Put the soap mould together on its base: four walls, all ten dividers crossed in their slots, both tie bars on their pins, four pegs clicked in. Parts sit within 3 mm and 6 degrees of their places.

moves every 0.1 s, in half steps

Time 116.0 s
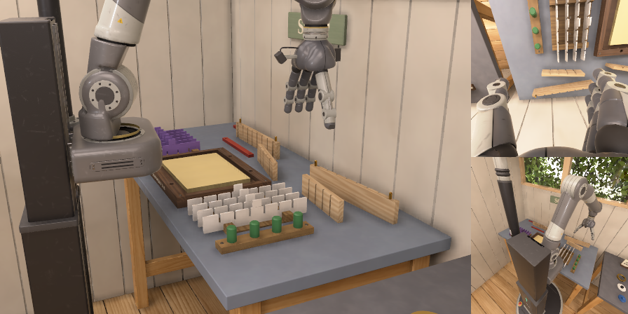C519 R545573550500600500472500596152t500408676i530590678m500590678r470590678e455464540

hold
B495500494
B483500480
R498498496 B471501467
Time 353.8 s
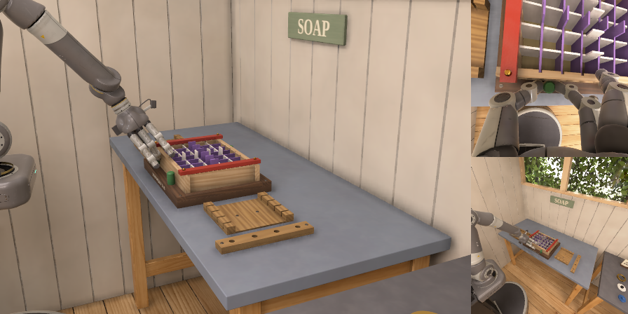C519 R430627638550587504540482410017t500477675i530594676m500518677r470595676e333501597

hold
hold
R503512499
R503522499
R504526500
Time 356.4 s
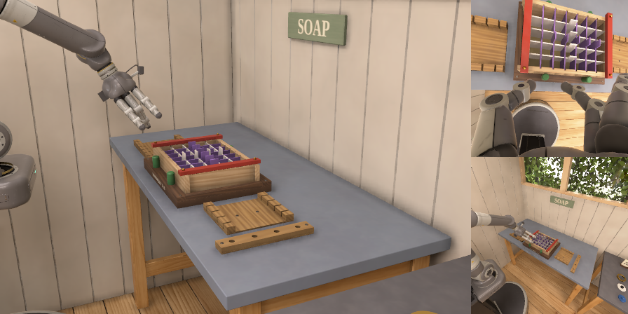C519 R422597638550586504539482410047t500462676i530622659m500533678r470623659e315500581

R485436498i500502498r500502498
R496460500t500502500i500505496r500501499
R500482500r500501499
Ri500503497r500503497
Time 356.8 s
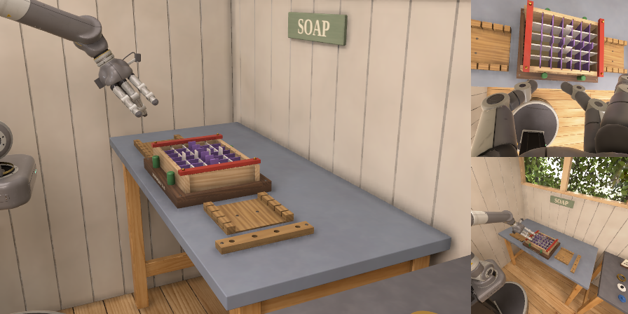C519 R421590637550587504539482410045t500464676i530625657m500533678r470623659e312501577

R500500500
hold
hold
hold
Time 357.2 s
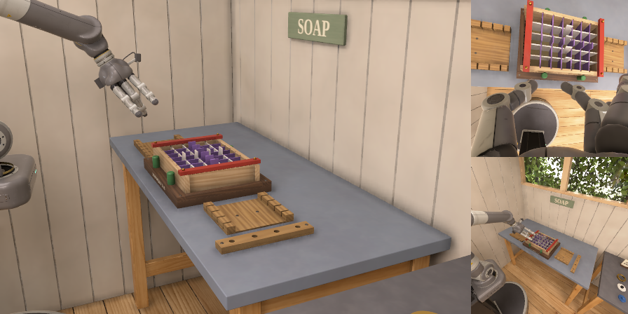C519 R421590637550587504539482410045t500465676i530625657m500533678r470622659e312501577

hold
hold
hold
hold
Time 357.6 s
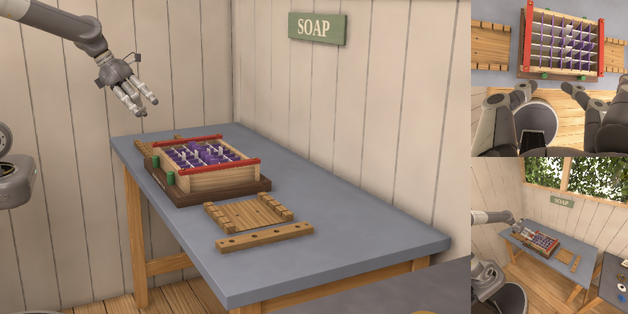C519 R421590637550587504539482410045t500465676i530625657m500533678r470622659e312501577

done
